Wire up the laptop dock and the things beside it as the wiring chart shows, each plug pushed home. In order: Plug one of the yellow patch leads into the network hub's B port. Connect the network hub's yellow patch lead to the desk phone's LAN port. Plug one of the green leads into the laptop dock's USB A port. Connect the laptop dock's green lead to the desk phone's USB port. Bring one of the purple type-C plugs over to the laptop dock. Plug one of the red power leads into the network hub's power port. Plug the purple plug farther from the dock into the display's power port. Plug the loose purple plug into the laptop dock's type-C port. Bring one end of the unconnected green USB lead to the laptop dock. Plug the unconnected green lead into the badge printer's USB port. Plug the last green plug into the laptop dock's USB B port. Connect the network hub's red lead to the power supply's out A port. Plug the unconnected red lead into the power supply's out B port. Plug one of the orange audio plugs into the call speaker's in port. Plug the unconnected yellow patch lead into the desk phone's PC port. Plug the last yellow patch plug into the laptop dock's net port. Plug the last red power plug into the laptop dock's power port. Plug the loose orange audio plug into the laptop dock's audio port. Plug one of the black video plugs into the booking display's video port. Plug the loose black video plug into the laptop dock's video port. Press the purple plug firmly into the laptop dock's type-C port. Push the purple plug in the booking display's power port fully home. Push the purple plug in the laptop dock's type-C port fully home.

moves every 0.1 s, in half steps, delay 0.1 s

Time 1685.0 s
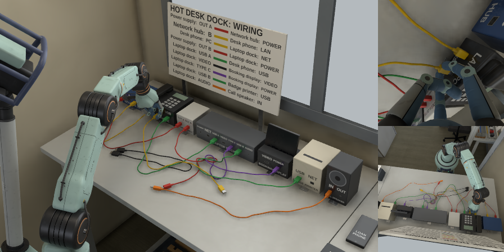C535 R445781668517596521564473572020t500529602i513503647m488503647e413706572

R502500503500502500500
R505500504
hold
R506500503500494500500
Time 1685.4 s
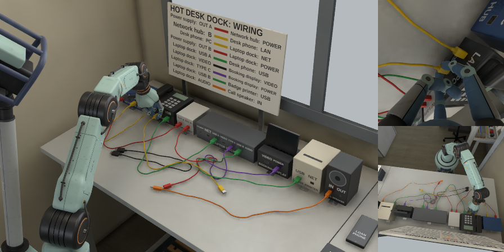C535 R446781669517596521565473571020t500528602i513502647m488502647e413707573

R508500502500488500500
R508502502500484500500
R508502502499486498500
R505502504500498500500
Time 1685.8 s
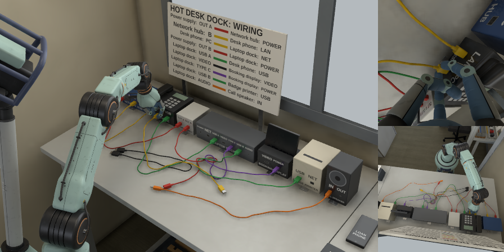C535 R447781669516596522559473576020t500529602i514500646m488500646e414707573

R500502504500510500500
R499502505500514500500
R497500506500516500500
R497500506500516500500
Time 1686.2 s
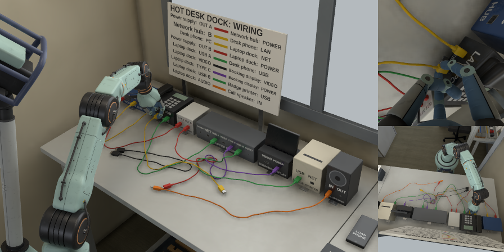C535 R447781669517596521562473574020t500528602i514500646m488500646e413708573

R497502506500516500500
R497502506500516500500
R499502505500514500500
R502502503502502499500
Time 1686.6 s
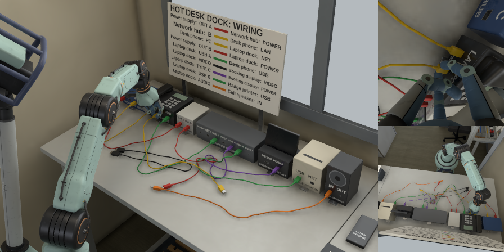C535 R446781670519596519571474566020t500529602i514500646m488500646e413710575

R503502501502490499500
R506502499500486500500
R506502499500484500500
R506500499500484500500
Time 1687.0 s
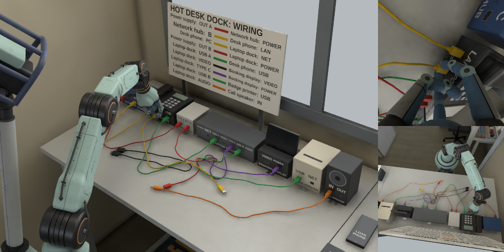C535 R446781670518596520568473568020t500529602i514500646m488499646e413709575

R508500498500484500500
R509502499500484500500
R506502499500486500500
R501502502500498500500
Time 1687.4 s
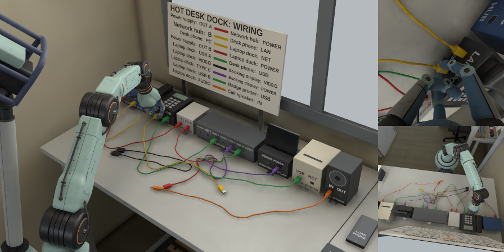C535 R447781669516596522560473576020t500528602i514500646m488499646e414708573

R498500504500512500500
R496500505500518500500
R496500505500518500500
R498500504499514498500
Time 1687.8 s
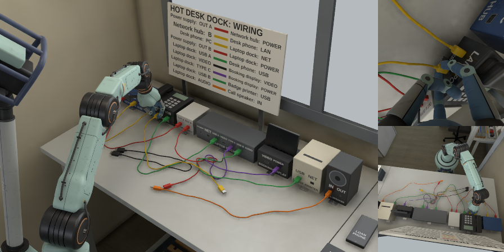C535 R447781670517596521564473572020t500529602i514500646m489500646e413708574

R498502504500510500500
R501502502500502500500
R503502501500494500500
R503502501500492500500
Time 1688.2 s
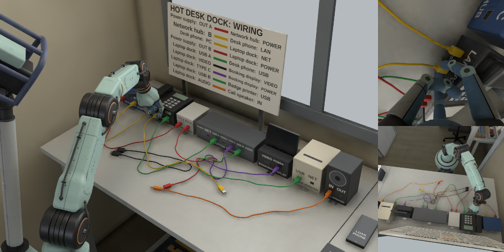C535 R446781670518596519568473568020t500528602i514500646m488500646e413709575

R504502500500494500500
hold
hold
R501500502
